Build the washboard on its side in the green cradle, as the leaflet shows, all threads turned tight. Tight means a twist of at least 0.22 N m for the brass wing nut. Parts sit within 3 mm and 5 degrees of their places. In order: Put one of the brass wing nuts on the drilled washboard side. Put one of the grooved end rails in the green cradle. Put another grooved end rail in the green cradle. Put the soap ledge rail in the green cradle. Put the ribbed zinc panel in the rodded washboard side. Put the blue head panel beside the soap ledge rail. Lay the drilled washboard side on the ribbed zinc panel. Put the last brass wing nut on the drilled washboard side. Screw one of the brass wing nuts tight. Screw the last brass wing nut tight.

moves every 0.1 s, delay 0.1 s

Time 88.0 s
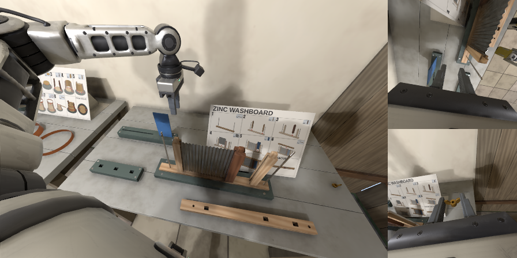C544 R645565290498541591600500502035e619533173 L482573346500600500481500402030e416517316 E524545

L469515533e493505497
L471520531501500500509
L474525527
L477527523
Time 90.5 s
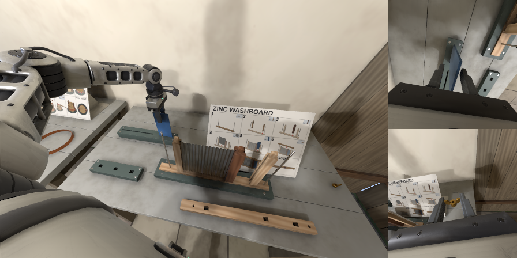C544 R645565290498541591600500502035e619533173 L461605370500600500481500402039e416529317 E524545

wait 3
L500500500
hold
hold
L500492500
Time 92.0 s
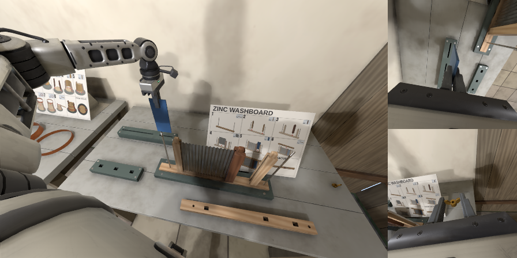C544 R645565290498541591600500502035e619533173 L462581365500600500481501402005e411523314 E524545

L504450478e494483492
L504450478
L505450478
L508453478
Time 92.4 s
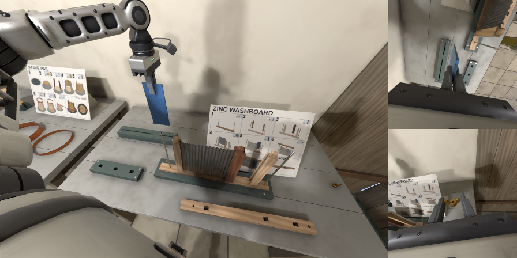C544 R645565290498541591600500502035e619533174 L464559356500600501481501402005e408515310 E524545

L513458479
L521466479
L528473479
L536481480e521482506
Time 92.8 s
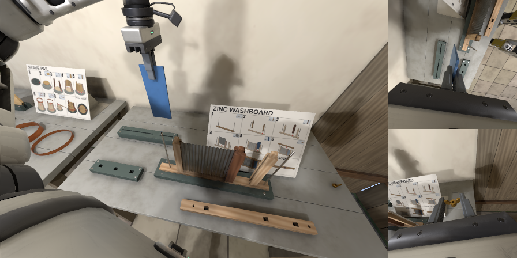C544 R645565290498541591600500502035e619533173 L472541345500600500481500402005e412508311 E524545

L542488481e527482508
L547493482e531484509
L551497482e536486510
L552498481e539487509
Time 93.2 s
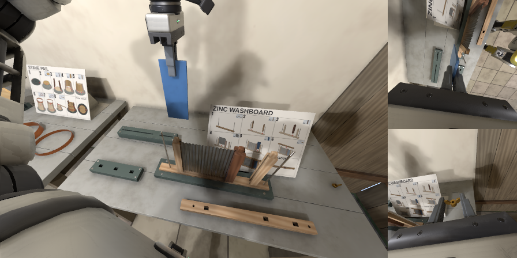C544 R645565290498541591600500502035e619533173 L489538338500600500481500402005e421502313 E524545

L552497481e541488507
L551497481e543489504
L552497481e545490502
L552498481e546491499
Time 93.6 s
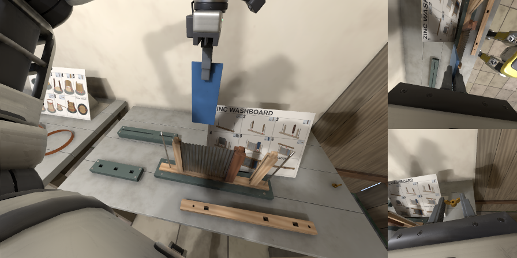C544 R645565290498541591600500502035e619533173 L511537330500600500481500402005e439496316 E524545

L551498481e547492496
L550498481e547495493
L549499479e547497491
L545503474e543498489
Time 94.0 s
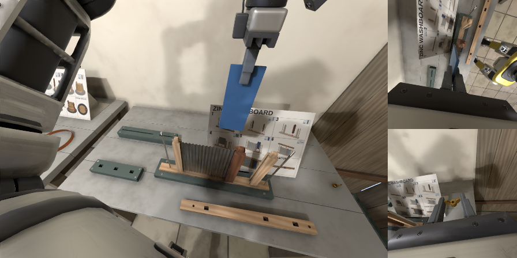C544 R645565290498541591600500502035e619533173 L533536322500600500481500402005e460493315 E524545

L540507470e537499489
L531510471e528501490
L522511476e519502493
L511512486
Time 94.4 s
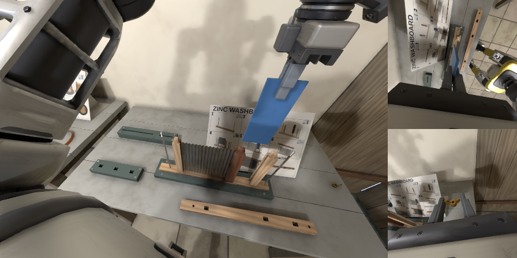C544 R645565290498541591600500502035e619533174 L549539310500600500481500402005e476493310 E524545

L504513494
L501515499
L500513500
L500508500
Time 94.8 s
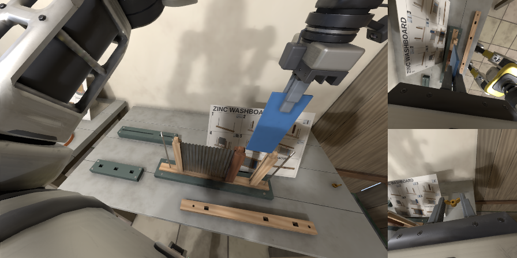C544 R645565290498541591600500502035e619533173 L551545307500600500481500402005e479495310 E524545

hold
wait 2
L499501501
L499503501
L499505501
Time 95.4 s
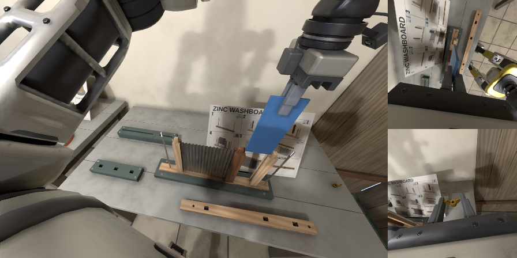C544 R645565290498541591600500502035e619533173 L551547307500600500481500402005e479496311 E524545

L500505500
L500505500
L500505500
L500504500
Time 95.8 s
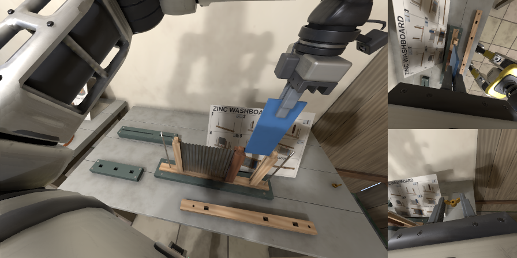C544 R645565290498541591600500502035e619533173 L551549307500600500481500402005e479497311 E524545

L500502500
L500500500499500500500
L500500500
hold
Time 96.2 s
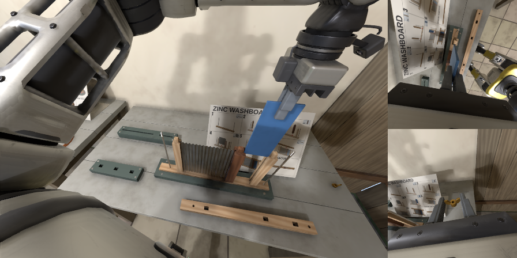C544 R645565290498541591600500502035e619533174 L551550307500600499481500402005e479498312 E524545

L500503500
L500508500
L500513500
L500515500e500503501
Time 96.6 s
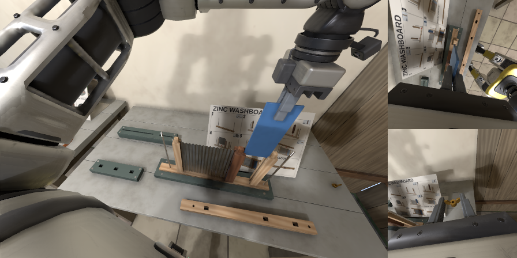C544 R645565290498541591600500502035e619533174 L551551307500600499481499402005e479498312 E524545

L500515500
L500515500
L500515500
L500515500
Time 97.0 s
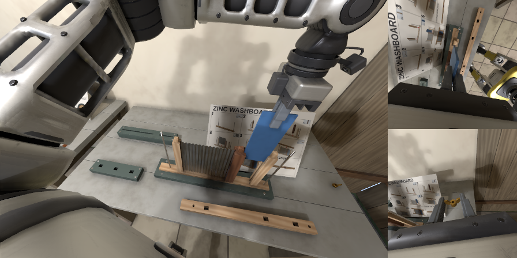C544 R645564290498541591600500502035e619533173 L551559307500600499481499402005e479501314 E524545

L500515500
L500515500
L500516500
L500515500
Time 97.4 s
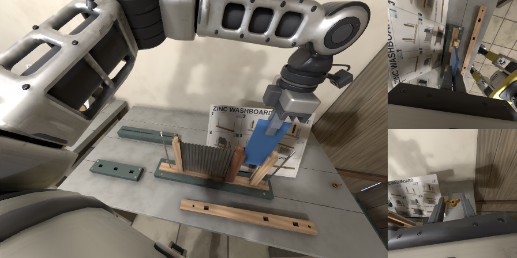C544 R645564290498541591600500502035e619533173 L551564307500600499481499402005e479503315 E524545

L500515500
L500515500e502503501
L500516500
L500515500
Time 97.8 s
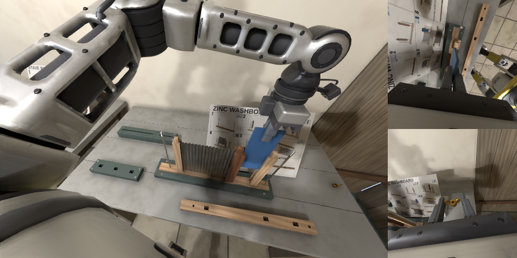C544 R645565290498541591600500502035e619533173 L551571307500600499481499402005e480506315 E524545

L500516500
L500515500
L500515500
L500515500
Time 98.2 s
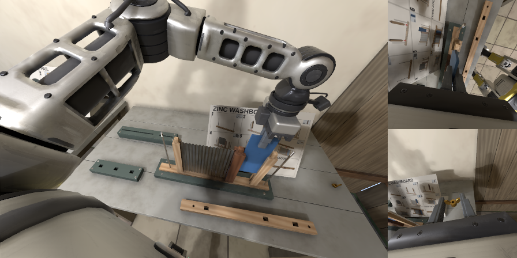C544 R645565290498541591600500502035e619533173 L551579307500600499481499402005e480510317 E524545

L500515500
L500515500
L500516500
L500515500
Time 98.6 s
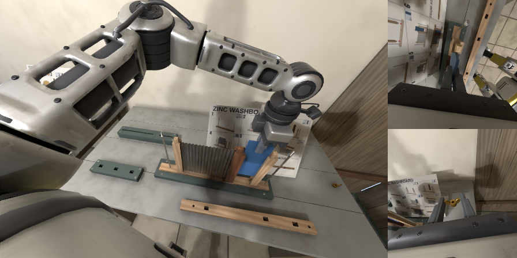C544 R645565290498541591600500502035e619533174 L551585307500600499481499402005e481513317 E524545

L499515500e503505500
L500515500e503503499
L500515500e503506500
L500515500
